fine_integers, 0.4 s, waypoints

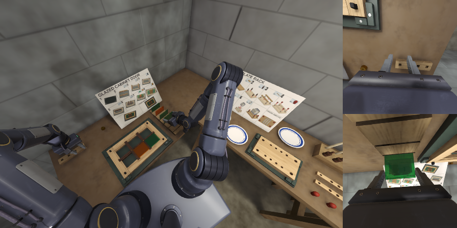R 471 -242 68, 79 24 -57, -29 96 0, 84. L 502 357 73, 0 0 -100, -30 95 0, 39. Base. Camera 38 -34 767, 52 -27 -81, -46 -89 0
47061,-24197,6848,-3213,21577,1678,8429,50247,35735,7347,-4748,31036,16,3932,0,0,0

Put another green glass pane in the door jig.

47352,-21036,9013,-3576,22401,2155,8030,50248,35754,7341,-4748,31020,9,3932,30,-3,-8
